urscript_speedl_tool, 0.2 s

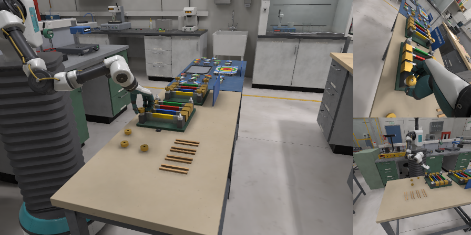R -169 450 1039, 0 100 -1, 62 1 78, 35, tips 15 22 125, 21 71 125, 4 72 125, -12 72 121, -28 74 110. Base. Camera 1381, -1 43 90, 100 1 0

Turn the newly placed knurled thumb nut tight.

speedl(in_tool([-0.004, -0.001, -0.001, 0.00, 0.00, -1.64]), a=5)
rq_move(164)
set_thumb([0.000, 0.000, 0.000])
set_index([0.000, 0.000, 0.000])
set_middle([0.000, 0.000, 0.000])
set_ring([0.000, 0.000, 0.000])
set_little([0.000, 0.000, 0.000])
set_base([0.000, 0.000, 0.00])
